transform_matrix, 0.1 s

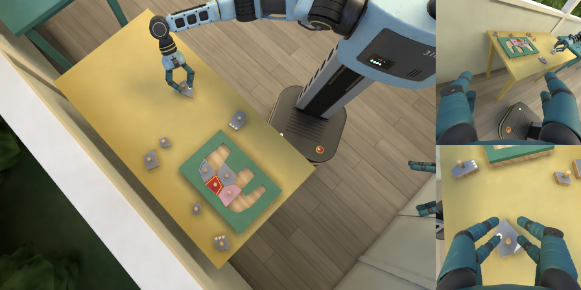R 294 -612 58, 43 48 -76, 75 -67 0, 27, tips 19 -22 131, 19 22 131, -19 22 131, -19 -22 131. L 405 186 248, 37 -77 -52, -77 -57 30, 112, tips 19 66 131, 19 -66 131, -19 -66 131, -19 66 131. Base. Camera 656 -310 976, -20 -9 -97, -38 92 -1
right matrix: 0.508 0.745 0.432 0.294 0.567 -0.667 0.484 -0.612 0.649 -0.001 -0.761 0.058; gripper: 0.027; thumb: 0.019 -0.022 0.131; index: 0.019 0.022 0.131; middle: -0.019 0.022 0.131; ring: -0.019 -0.022 0.131
left matrix: 0.528 -0.765 0.368 0.405 -0.291 -0.570 -0.768 0.186 0.798 0.299 -0.524 0.248; gripper: 0.112; thumb: 0.019 0.066 0.131; index: 0.019 -0.066 0.131; middle: -0.019 -0.066 0.131; ring: -0.019 0.066 0.131
base: 0.000 0.000 0.000

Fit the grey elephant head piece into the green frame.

right matrix: 0.509 0.745 0.432 0.295 0.567 -0.667 0.483 -0.612 0.648 -0.001 -0.762 0.043; gripper: 0.012; thumb: 0.019 -0.018 0.130; index: 0.019 0.014 0.129; middle: -0.019 0.014 0.129; ring: -0.019 -0.014 0.129
left matrix: 0.528 -0.765 0.368 0.405 -0.290 -0.570 -0.769 0.186 0.798 0.299 -0.523 0.248
